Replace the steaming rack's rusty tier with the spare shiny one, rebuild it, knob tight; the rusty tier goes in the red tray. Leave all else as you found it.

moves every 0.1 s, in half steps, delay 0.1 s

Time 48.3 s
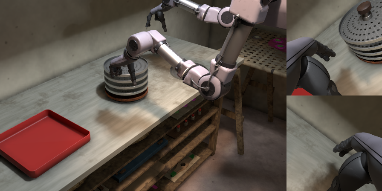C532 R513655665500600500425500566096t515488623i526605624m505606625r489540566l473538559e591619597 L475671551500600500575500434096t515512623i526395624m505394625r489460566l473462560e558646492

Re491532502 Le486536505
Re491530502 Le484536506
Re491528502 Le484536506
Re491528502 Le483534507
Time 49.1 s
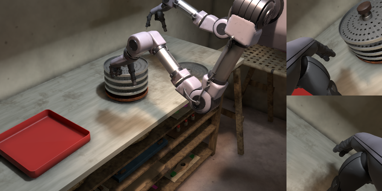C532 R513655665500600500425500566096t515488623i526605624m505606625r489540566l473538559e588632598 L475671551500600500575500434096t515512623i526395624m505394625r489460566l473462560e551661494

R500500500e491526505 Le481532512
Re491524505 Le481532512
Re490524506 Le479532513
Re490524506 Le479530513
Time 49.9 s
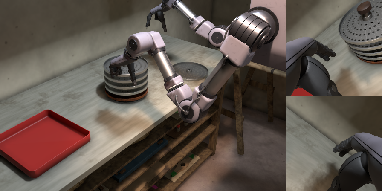C532 R513655665500600500425500566096t515488623i526605624m505606625r489540566l473538559e584643601 L475671551500600500575500434096t515512623i526395624m505394625r489460566l473462560e542675499

Re493518507 Le479522513
Re494514505 Le484518512
Re494512505 Le487514509
Re496510504 L500502500e488514508
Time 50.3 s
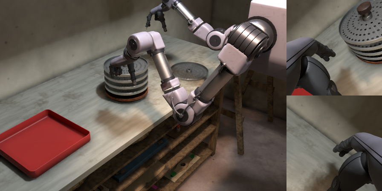C532 R513655665500600500425500566096t515488623i526605624m505606625r489540566l473538559e582647602 L475671551500600500575500434096t515512623i526395624m505394625r489460566l473462560e538680502

Re496510504 Le490512506
Re497508503 Le493510507
R500502500
Re499506501 L500502500e496506504
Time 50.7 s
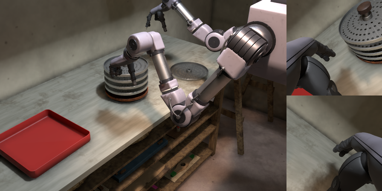C532 R513655665500600500425500566096t515488623i526605624m505606625r489540566l473538559e581649603 L475671551500600500575500434096t515512623i526395624m505394625r489460566l473462560e536683504

Le496506504
hold
hold
hold
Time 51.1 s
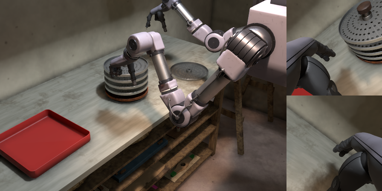C532 R513655665500600500425500566096t515488623i526605624m505606625r489540566l473538559e581650603 L475671551500600500575500434096t515512623i526395624m505394625r489460566l473462560e535684504

hold
R504504502500516500500t500503501i500498501m500497500
R510506502500534500500t500506501i499494501m500494500
R515510502500552500500t500509501i499491501m500491500
R518512502500564500500t500510501i499490500m500489500
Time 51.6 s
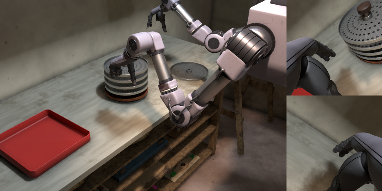C532 R514656665499600500434500575096t515490624i526603625m505604625r489540566l473538559e580651602 L475671551500600500575500434096t515512623i526395624m505394625r489460566l473462560e535684504

R520514504501570499500t500510500i499490500m500489500
R520512504500572497500t500504500i500499500m500499500
R520512504499574499500t500513501i500495501m500495500r500501498l500500499
R520512504500574500500t500501500i500498500m500498500r500500499l500500501
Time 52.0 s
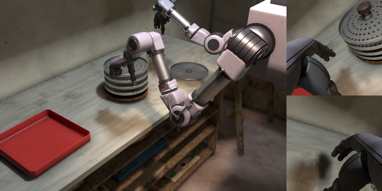C532 R519659666500600500479500598074t515502625i525591626m505592625r489540566l473538559e578650598 L475671551500600500575500434096t515512623i526395624m505394625r489460566l473462560e535684504

R520512504500572500500t500502500m500495500l500500501
R521512505500574500500i500499499r500500501l500500501
R519512507500574500500t500508500i500498500m500495500r500500499l500500499
R519512507500572500500t500499500i500500499m500499500r500500501
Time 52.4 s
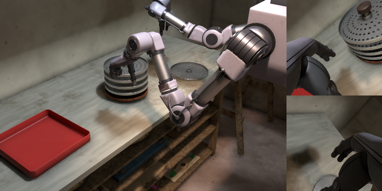C532 R523661667500600500534501594069t515505625i524589626m505589625r489540566l473538560e576643600 L475671551500600500575500434096t515512623i526395624m505394625r489460566l473462560e535684504

R517510504499562499500t500499500i500499500
R515510502499554499500i500501500m500502500r500500501
R513506502500542500500l500500501
R508504503500528500500
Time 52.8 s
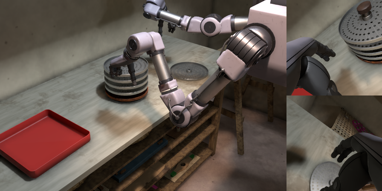C532 R527664668500600500574500568067t515506625i524588625m505588625r489540566l473538559e574630606 L475671551500600500575500434096t515512623i526395624m505394625r489460566l473462560e535684504

R503504500500514500500
R500502500i500499500
hold
hold
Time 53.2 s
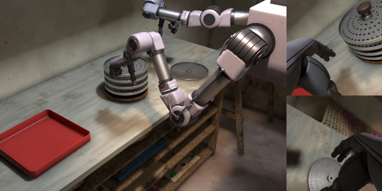C532 R528665669500600500582500557068t515506625i524589625m505588625r489540566l473538560e573623608 L475671551500600500575500434096t515512623i526395624m505394625r489460566l473462560e535684504

R500500500 B500500501
B499504509
B498511524
B497518541
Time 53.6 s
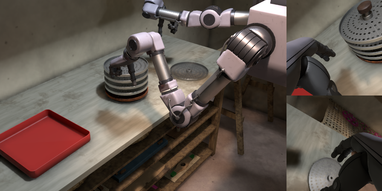C532 R527664668500600500582500558067t515506625i524588625m505588625r489540566l473538560e573623607 L475671549500600500576500435096t515512623i526395624m505394625r489460566l473462560e535684503

B496524555
B495528564
B495529567
B495528565
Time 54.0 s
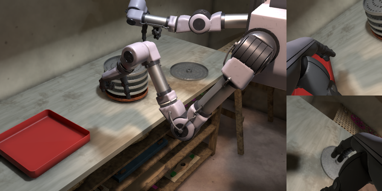C532 R501664642500600500572500570067t515506625i524588625m505588625r489540566l473538560e556623590 L468671518500600500585500447096t515512623i526395624m505394625r489460566l473462560e535684481

B496525557
B497519544
B498513530
B499505513
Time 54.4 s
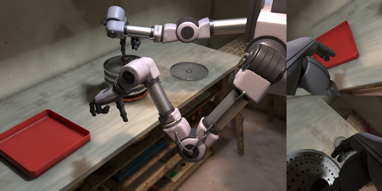C532 R477665609501600500559500581067t515506625i524588625m505588625r489540566l473538560e540623567 L466671480500600500593500463096t515512623i526395624m505394625r489460566l473462560e538684456

hold
hold
hold
hold
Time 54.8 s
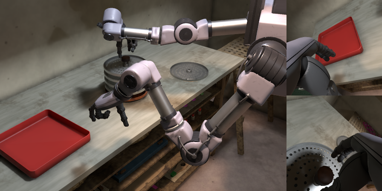C532 R475664605500600500557500582067t515506625i524588625m505588625r489540566l473538560e539623565 L467671477500600500594500465096t515512623i526395624m505394625r489460566l473462560e539684453

hold
hold
R500516500i500499500m500499500
R500532500t500503500i500495500m500495500
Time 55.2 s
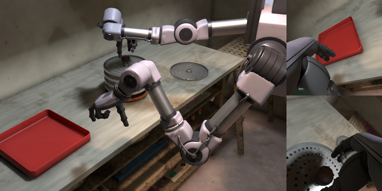C532 R475664605500600500557500582067t515506625i524588625m505588625r489540566l473538560e539624565 L467671476500600500594500465096t515512623i526395624m505394625r489460566l473462560e539684454

R500536500t500506500i499492500m500492500
R501528502t500509500i499490500m500489500
R499518503t500510500i499489500m500489500
R498510501t500510500i499489500m500489500
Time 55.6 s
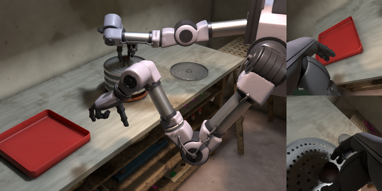C532 R475671605501600500557500582055t515511625i524580625m505581625r489540566l473538560e539626565 L467671476500600500594500465096t515512623i526395624m505394625r489460566l473462560e539684454

Rt500509500i499489500m500489500
Rt500510500i500495500m500495500
Rt500504499i500497499m500498499
Rt501515496i499492498m500493497r500500497l500500498
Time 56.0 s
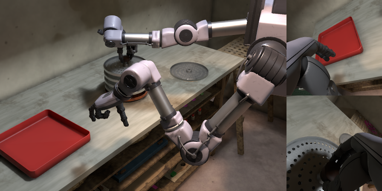C532 R474672605500600500557500582037t515519625i523571626m505571626r489540566l473538560e539625565 L467671476500600500594500465096t515512623i526395624m505394625r489460566l473462560e539684454

Rt502525492i499486496m500488495
Rt503527492i499485496m500486495r500500497l500500497
Rt503528492i499483496m500484495r500500497
Rr500500497l500500498
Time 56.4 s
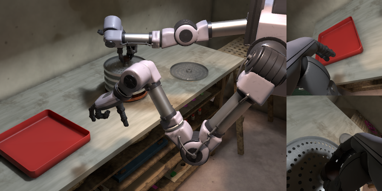C532 R474673605500600500557500582034t515521624i523571625m505570625r489540563l473538557e539625565 L467671476500600500594500465096t515512623i526395624m505394625r489460566l473462560e539684454

Rt502525493i499485496m500487495r500500497l500500498
Rt502520495i499488497m500490496r500500497l500500498
R499500498500496500500l500500498
R499500498500490500500r500501497l500501498
